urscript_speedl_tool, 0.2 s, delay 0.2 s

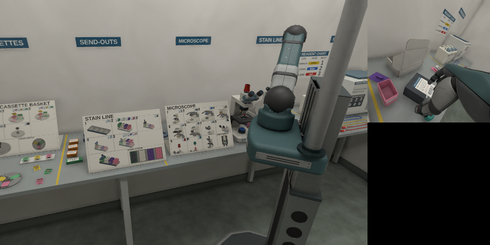R 618 581 1448, -19 95 24, 73 -3 69, 40, tips 15 9 125, 15 85 126, 7 44 74. Base. Camera 796, 1 43 90, 100 -3 0

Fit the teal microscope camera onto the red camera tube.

speedl(in_tool([-0.162, 0.064, 0.128, -0.13, 0.16, 0.42]), a=5)
rq_move(149)
set_thumb([0.000, 0.000, 0.000])
set_index([0.000, 0.000, 0.000])
set_middle([0.000, 0.000, 0.000])
set_base([0.000, 0.000, 0.00])
